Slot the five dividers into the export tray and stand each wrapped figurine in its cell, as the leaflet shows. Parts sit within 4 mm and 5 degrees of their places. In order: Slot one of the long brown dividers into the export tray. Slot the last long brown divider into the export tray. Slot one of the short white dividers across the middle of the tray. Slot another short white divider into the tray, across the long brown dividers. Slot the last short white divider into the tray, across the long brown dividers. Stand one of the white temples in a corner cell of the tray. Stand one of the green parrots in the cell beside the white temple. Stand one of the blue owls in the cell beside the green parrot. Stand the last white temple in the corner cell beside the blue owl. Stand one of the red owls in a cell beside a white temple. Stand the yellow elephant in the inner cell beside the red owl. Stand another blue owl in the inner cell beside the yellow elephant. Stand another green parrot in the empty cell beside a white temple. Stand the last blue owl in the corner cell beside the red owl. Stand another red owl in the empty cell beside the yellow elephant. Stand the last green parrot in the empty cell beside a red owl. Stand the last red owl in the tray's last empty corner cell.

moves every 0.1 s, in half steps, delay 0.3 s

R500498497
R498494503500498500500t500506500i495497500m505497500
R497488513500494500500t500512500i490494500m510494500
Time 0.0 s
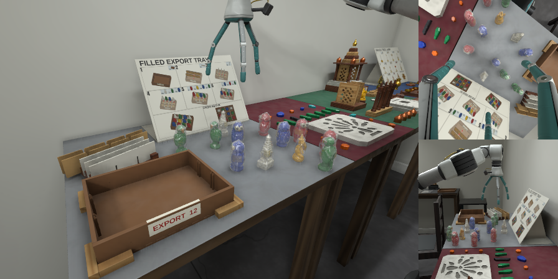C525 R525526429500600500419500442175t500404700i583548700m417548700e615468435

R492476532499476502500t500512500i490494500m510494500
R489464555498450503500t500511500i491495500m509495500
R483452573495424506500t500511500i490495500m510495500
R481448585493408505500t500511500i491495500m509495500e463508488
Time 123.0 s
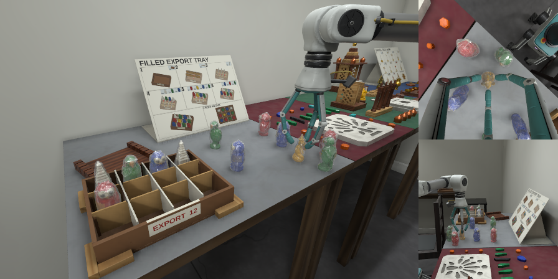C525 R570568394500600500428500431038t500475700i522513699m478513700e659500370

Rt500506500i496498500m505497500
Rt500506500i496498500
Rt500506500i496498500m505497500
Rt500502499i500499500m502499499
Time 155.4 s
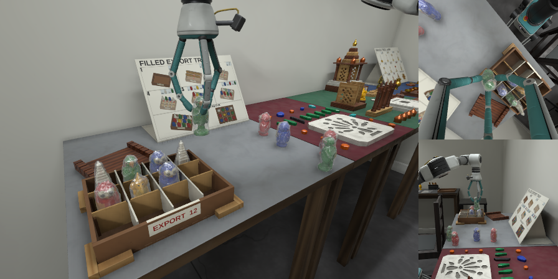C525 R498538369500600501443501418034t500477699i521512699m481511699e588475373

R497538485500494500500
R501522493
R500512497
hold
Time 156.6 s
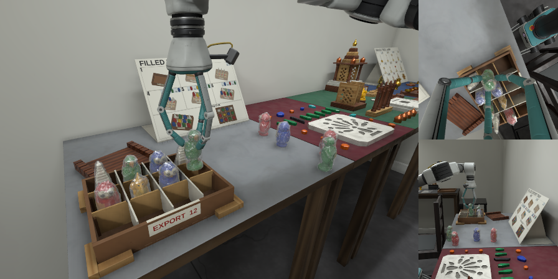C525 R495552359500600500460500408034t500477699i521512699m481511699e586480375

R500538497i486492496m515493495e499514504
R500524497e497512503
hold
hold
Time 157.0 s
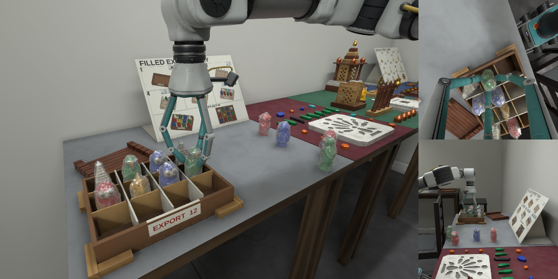C525 R495563359499600501461500408034t500477699i521512699m481511699e586485377

R500500497
hold
hold
Rt500505499i493496498m507496498
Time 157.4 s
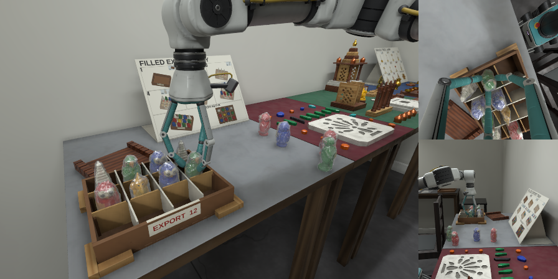C525 R495565359499600501461500408034t500477699i521512699m481511699e586486377

Rt500500501i500500501m500500501
R500498497t500499500i501500500m499500500
R500496497t500499500i501501500m499501500
Rt500498499i501501499m498501499
R500492497t500497500i502501500m498501500
R500480497t500493500i505503500m493504500
R500462497i504502500
R501428498
R509402505e512460489
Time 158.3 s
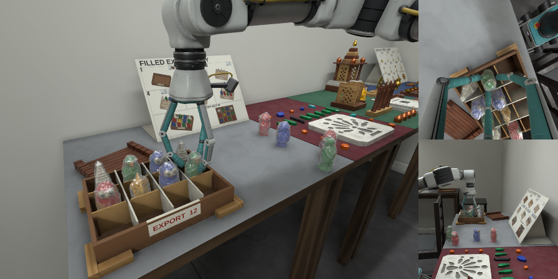C525 R495564359499600501461500408041t500473699i525514699m478513699e586486377

R534396525500496500500e539460496
R563412549500490500500e569472505
R591444572500482500500e593494516
R607470587500474500500e609516522
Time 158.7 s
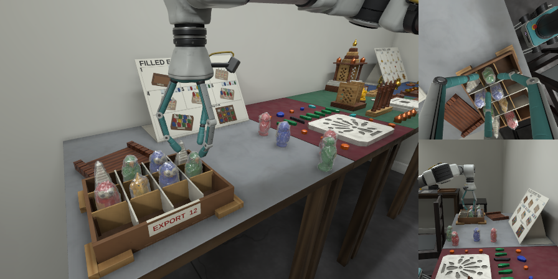C525 R497551360499600501461500408052t500468699i528516699m472516700e588480375

R616488592500470497500e610528520
R618494596500466497500e610534518
R616498595500466497500e606532509
R617498594501464498500e606532504
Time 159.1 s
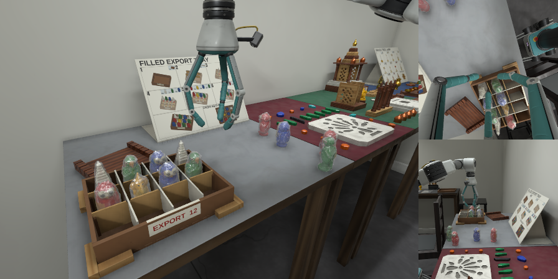C525 R510544372498600501471500404052t500468699i528516699m472516700e601479377

R617498594501466498500e601530497
R619498595501466498500
R618496596501466498500
R617498594501466498500
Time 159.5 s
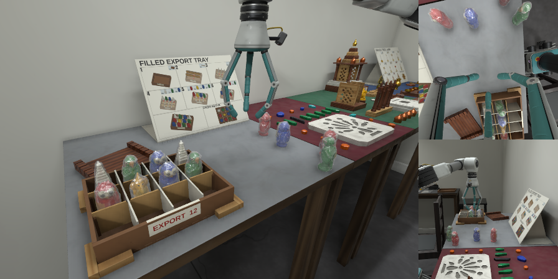C525 R530544389499600500491500400052t500468699i528516699m472516700e619484379

R611508591501468498500e571534489
R602522584501474498500e561532488
R580540563501482498500e550528489
R554554542501488498500
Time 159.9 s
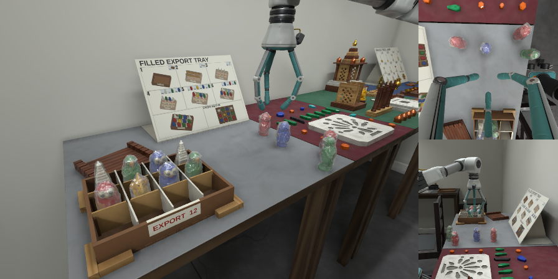C525 R552544407499600500512500401052t500468699i528516699m472516700e638491378

R529550521
R512538507
R503522500501500498500
hold
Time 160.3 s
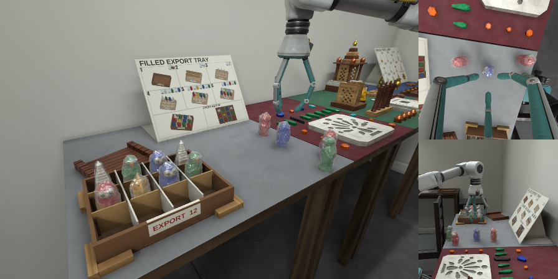C525 R563551416499600499521500402052t500468699i528516699m472516700e644495376

hold
hold
hold
R501510498500498500500
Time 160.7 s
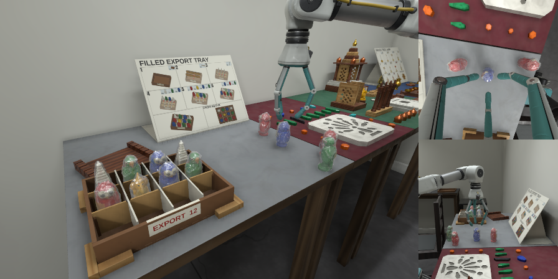C525 R564555416500600500521500402052t500468699i528516699m472516700e645497376

R500524500500496500500
R503542500500494500500
R503552500500494500500
R501546498
R501534498502496501500
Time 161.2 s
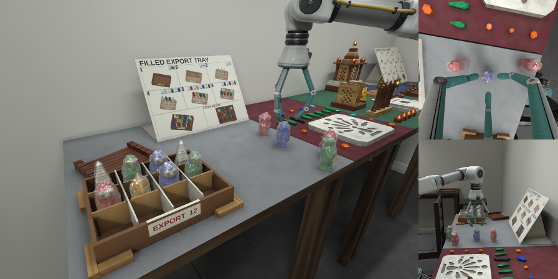C525 R564557417500600500522500402052t500468699i528516699m472516700e646498376

R500518497
hold
hold
hold
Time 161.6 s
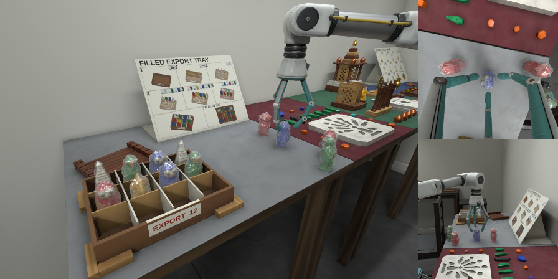C525 R564565417500600500525500403052t500468699i528516699m472516700e646501376

hold
Rt500502500i498499500m502499500
Rt500504500i496498500m504497500
Rm504497500
Rt500504500i496498500m504498500
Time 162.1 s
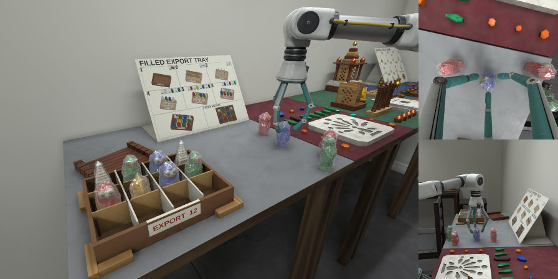C525 R564566417500600500526500403051t500468699i528516699m472516700e647502376

Rt500504500i496498500m505498500
Ri496498500m504498500
Rt500504500i496498500m504497500
Ri501500500m501500500
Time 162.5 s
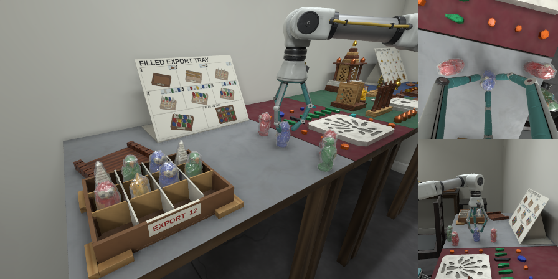C525 R564566417500600500526500403041t500473699i523513699m477513699e647502376

Rt500503501
Rt500501500i495497499m505497499
Rt500505498i489494497m511493496
Rt500506497i489494497m511492496
R500496497m511494497
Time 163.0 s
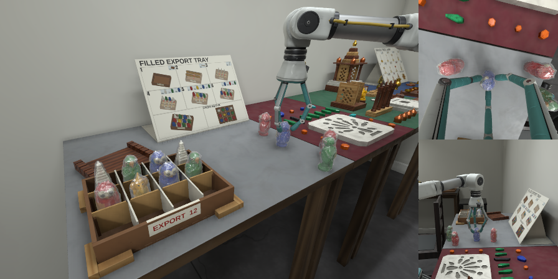C525 R564566417500600500526500403036t500477700i522513699m479512700e647502376

R500482497t500507498
R497462495500502500500
R482430480500510500500i489495497e482474503
R465404464500520500500m511493496e471458504
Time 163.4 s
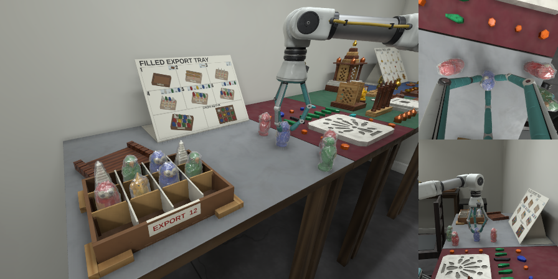C525 R564566417500600500526500403033t500477698i521512699m481511699e647502376

R440396441501536498500t500508498i488494496m512492495e459448505
R419406418501552498500t500509498i486493496m514492495
R404426403500572500500
R396444394500586500500e426452509
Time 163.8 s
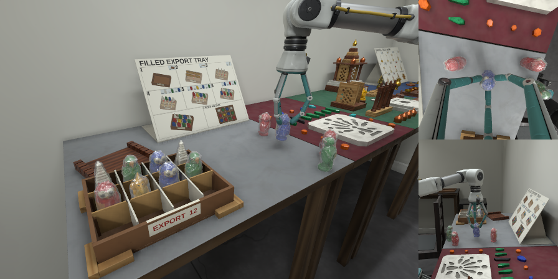C525 R561555414499600500519500402033t500477698i521512699m481510699e643495377

R391460390500596500500e421452505
R389468389500600500500e413448501
R388478387499600502500e409448498
R388484388499600502500e405448492
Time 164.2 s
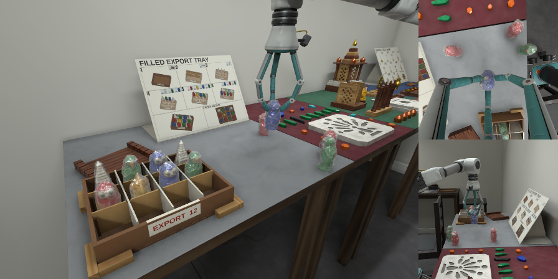C525 R545543399500600501478501402032t500478698i520511699m481510699e631487378

R388488388499600502500
R389490386499602502500
R388494388499602502500e394452475
R388496388499602502500e387452467
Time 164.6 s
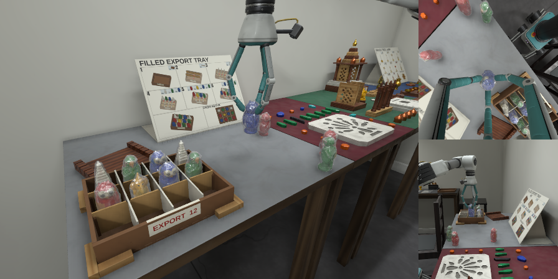C525 R529540383500600501434501425032t500478698i520511699m481510699e619479378

R388498388502602501500e386452459
R386498386502600501500e381454449
R386498386500600503500e382454439
R386498386500600503500e385458432
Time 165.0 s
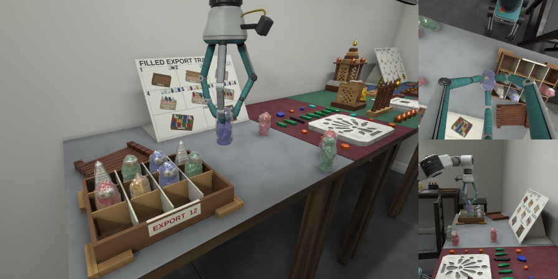C525 R510539364501600500403501474032t500478698i520511699m481510699e600471374

R388498388500596503500m513491496e386464425
R389498389499590502500e388472419
R393506391499576502500e388484416
R399514399499558502500
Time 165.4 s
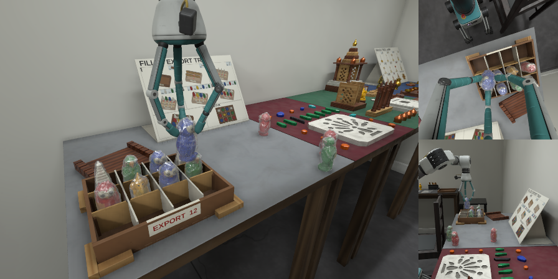C525 R489539344501600501407501538032t500478698i520511699m481510699e575461360

R419532418502538501500
R443548440502522501500
R468548466
R486538483
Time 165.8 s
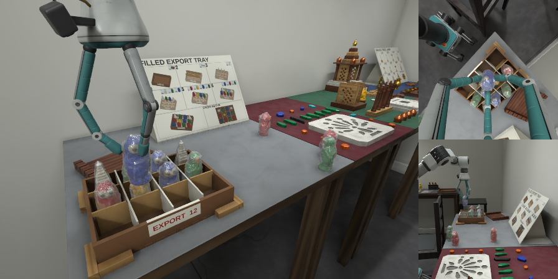C525 R471541326501600500431501572032t500477698i520512699m480510699e557459347

R496522492499502502500i488492496m514492495
R501512496
hold
hold
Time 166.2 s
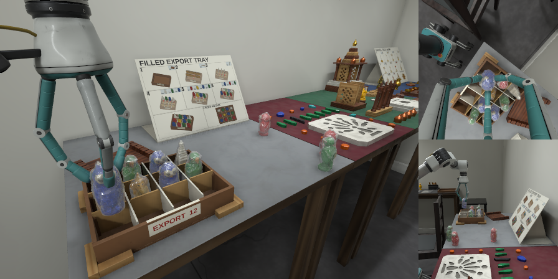C525 R465548321501600501436500577032t500477699i520512699m480510699e552462344

hold
hold
R498510499502500501500
R498526499e494508501
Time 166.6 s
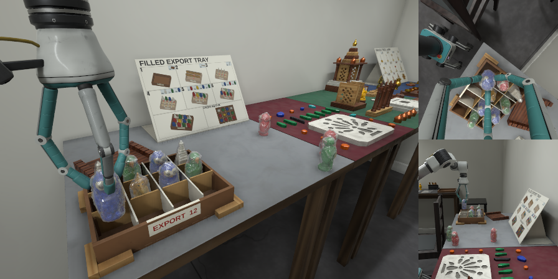C525 R465550320501600500436501577032t500477699i520511699m481510699e552462345

R498548499
R498562499503498500500
R500562497
R500552497
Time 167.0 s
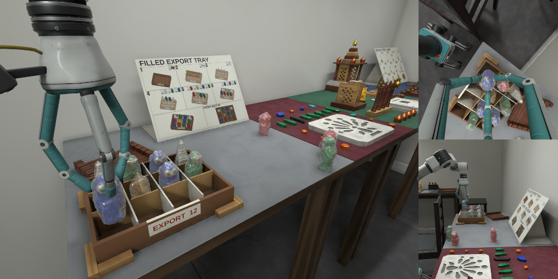C525 R465552321500600500437500577032t500477699i520511699m481510699e552463345

R500538497
R500524497
R500514497
hold
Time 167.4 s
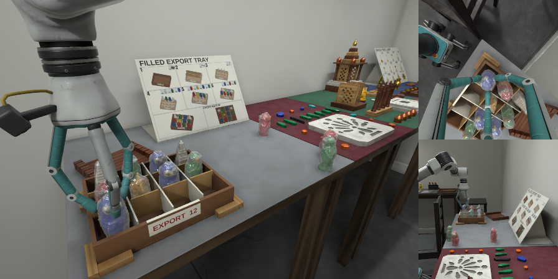C525 R465563321501600501436499577032t500477699i520511699m481510699e549467346

hold
Rt500507498i490495497m510494497
R500500497t500502499i497498499m503498499
R500498497t500499500i501500500m499500500
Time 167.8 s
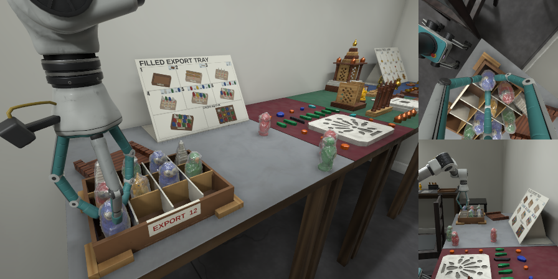C525 R465565321500600502436499577035t500476698i522512699m479511699e549468346

Rt500499500i501501500m499501500
R501496496t500498500i501501500m499501500
R501492496t500498500i502501500m498501500
R501480496t500495500i504502500m495503500e504490495
R503460497t500496501i504502500m495503500e508482494
R506424502m497503500e516470493
R513396513500502500500t500499501i501501500e530464498
R533390542500506500500e551460513
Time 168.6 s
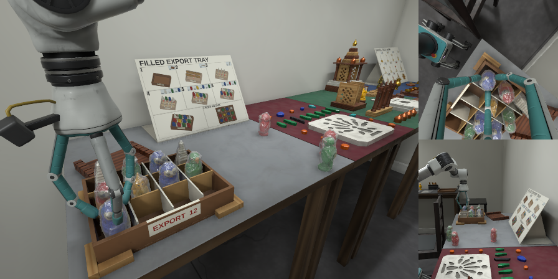C525 R465564321500600501436499577041t500473699i524513699m477512699e549467346

R555404571500512500500e571464533
R575436601500518500500e589474549
R587466615500524500500e594484556
R593488623500530500500e601494560
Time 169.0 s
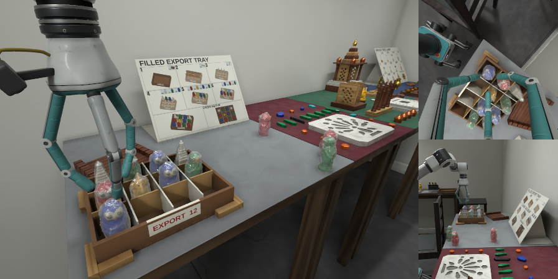C525 R467550323500600502437499577048t500470700i526515699m474515700e554461346

R595496624500534500500e601500557
R596498623498538499500e596504550
R595498624500538497500e591508544
R595498624500538497500e590510538
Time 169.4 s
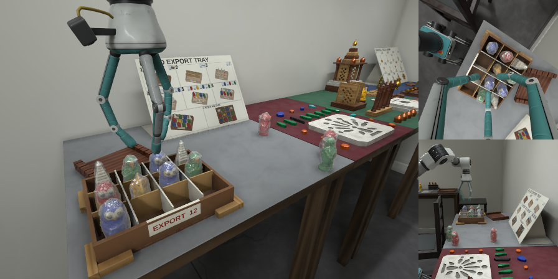C525 R480542342500600501447499585048t500470700i526515699m474515700e571457355

R595498624501538498500e589512534
R595498624501538498500e587514530
R595498624501538498500e581518527
R595498624500538500500e578520525
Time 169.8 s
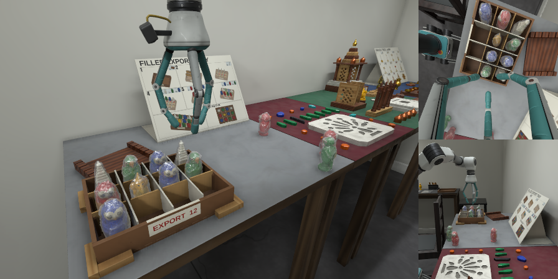C525 R496542363500600500466500594048t500470700i526515699m474515700e587457362

R595498624500538500500e573522521
R595496624502538501500e566524520
R593496626501538498500e556526517
R595498624501538498500e546526517
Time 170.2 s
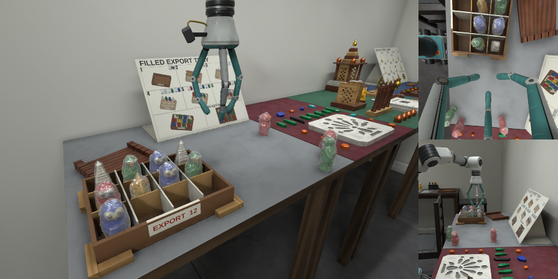C525 R514542387500600500491500600048t500470700i526515699m474515700e605460368

R595500624501538498500e539528516
R595500624501536498500e539538519
R595504624503532500500e535552526
R591516619503528500500e526556529
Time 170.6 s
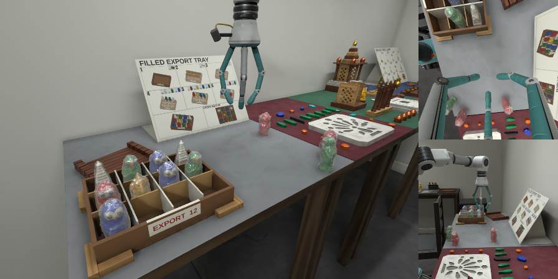C525 R528542406500600500510500599048t500470700i526515699m474515700e613463370

R585532611501522498500e518554522
R567548586501514498500e506546521
R546558558501508498500e503538515
R524554530
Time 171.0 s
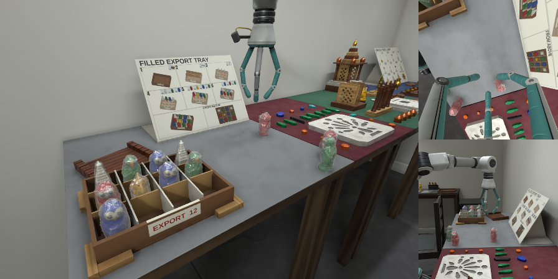C525 R545544429500600500531500595048t500470700i526515699m474515700e620472374

R511540512
R502522501
R500510497502500501500
hold
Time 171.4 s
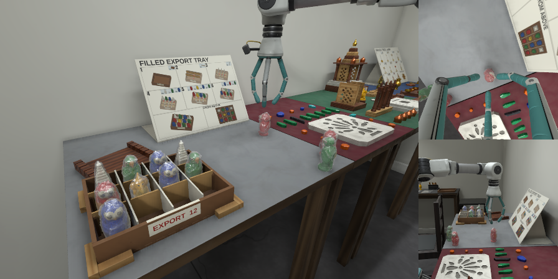C525 R553552439500600499535501594048t500470700i526515699m474515700e621476376

hold
hold
R501510496500502500500t500498500i502501500m498501500
R503524497
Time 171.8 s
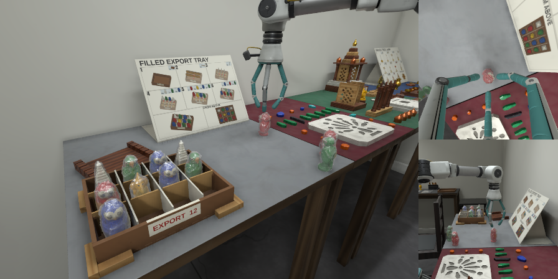C525 R553555440500600500536500593048t500470700i526515699m474515700e621477377

R504542498500504500500
R504550498500504500500e507540514
R503544497e506542515
R501534496e504534511
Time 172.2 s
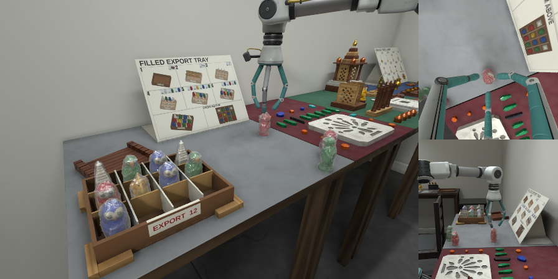C525 R553558440500600500536500593051t500468700i528516699m472516700e622479377

R500516497
hold
hold
hold
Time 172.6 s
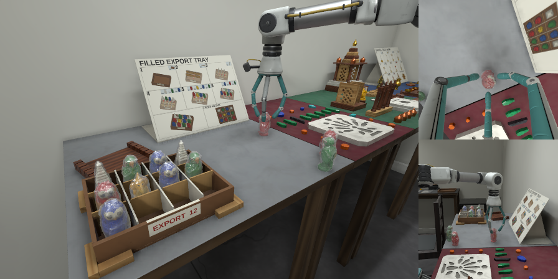C525 R554565440500600500538500593052t500468700i528516699m472516700e623483379

Rt500506500i496498500m504498500
hold
Rt500506500i496498500m504498500
Rt500506500i496498500m504497500
Rt500506500i496498500m504497500
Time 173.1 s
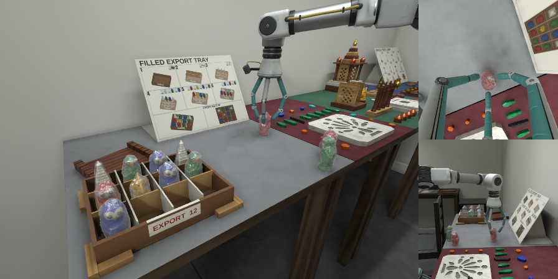C525 R554566440500600500538500593046t500472700i526515699m474515700e624484379

Rt500501500i496498500m504498500
Rt500502499i500499500m501500500
Rt500506498i495497498m506497498
Rt500511497i489494497m511494497
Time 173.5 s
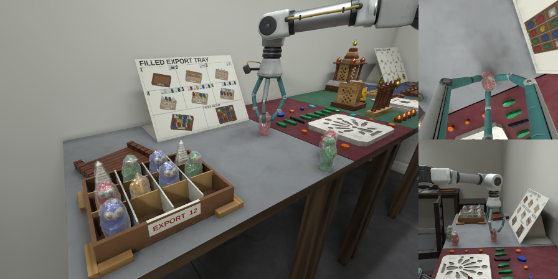C525 R554566440500600500538500593036t500477700i522513700m479512700e624484379

Rt500513496i485491495m514491495
R500488497t500511497
R498474496
R492448488501496498500
R482416472501488498500m514492496
R466400447500472500500e489462488
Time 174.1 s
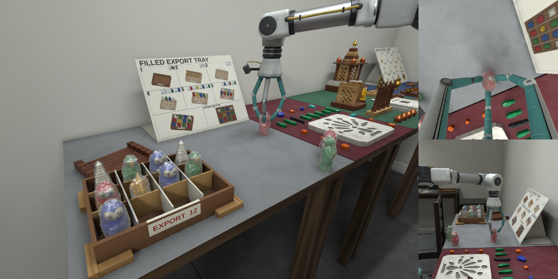C525 R554565440500600500538500593033t500480699i521513699m480512699e624484379

R448402418500452500500e489458485
R432416397500432500500e486462486
R423434385500414500500e482472490
R418450379500402500500e477480494
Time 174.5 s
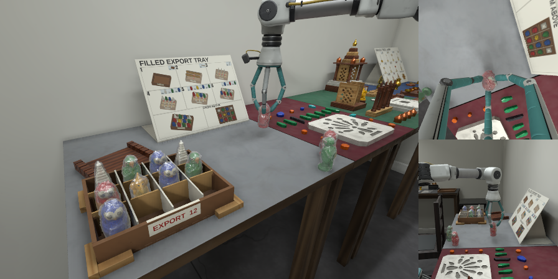C525 R552555437500600500532500595033t500480699i521513699m480512699e623480377

R416464372498396499500e468482495
R415474371498394499500
R413480369498394499500
R413486369498394499500
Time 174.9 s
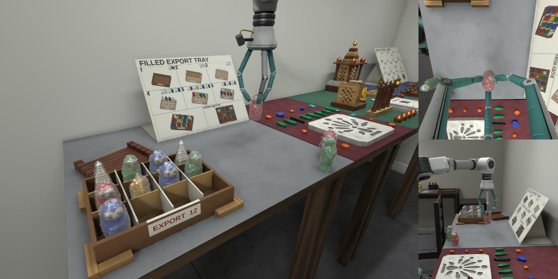C525 R539543419500600501488499599033t500480699i521513699m480512699e621473375

R413490369498394499500e442496499
R413494369498394499500e434498498
R413494369499394502500e430494494
R413496369499392502500e421502495
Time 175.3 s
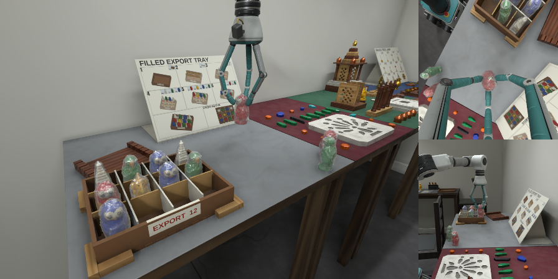C525 R525540398500600501432500574033t500480699i521513699m480512699e614471374

R413498369497392500500e414504492
R412498371498392499500e408510489
R413498369498394499500e405510484
R413498369500396500500e401510479
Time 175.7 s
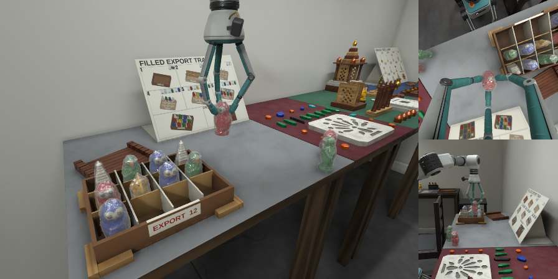C525 R509539374500600501401500513033t500480699i521513699m480512699e598470373

R413498369499400502500e398512473
R416502372499412502500m514493495e399514469
R418512379499430502500e401514463
R430526396500452500500
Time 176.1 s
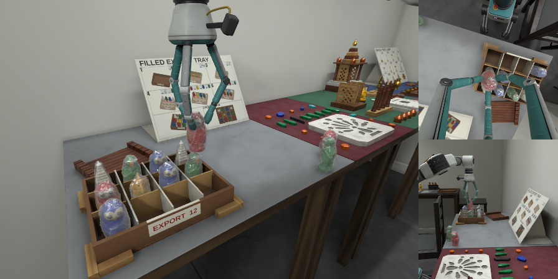C525 R496539356501600501408501460033t500480699i521513699m480512699e585470370

R447542420500470500500
R467546449
R486542473499494502500
R495530488
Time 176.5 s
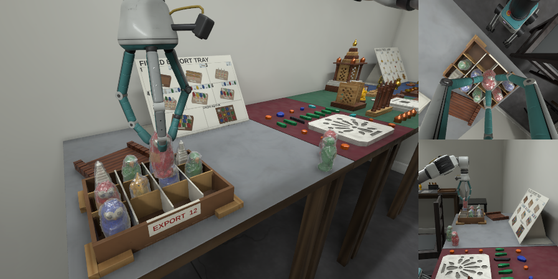C525 R482541336501600501434501425032t500480699i521513699m481511699e569472364

R499516494
R500506497
hold
hold
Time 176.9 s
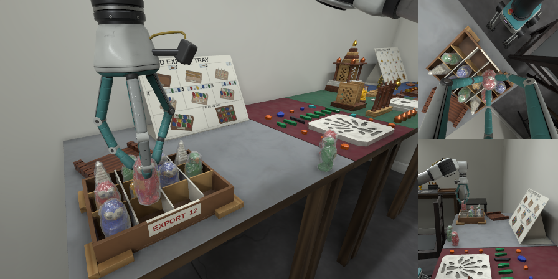C525 R478549329501600501439501420032t500480699i521513699m481511699e563476363

hold
R500510497502498501500
R501524496504498501500
R501546496506496502500t500509498i485490495m513494496e496514505
R501558496507496501500
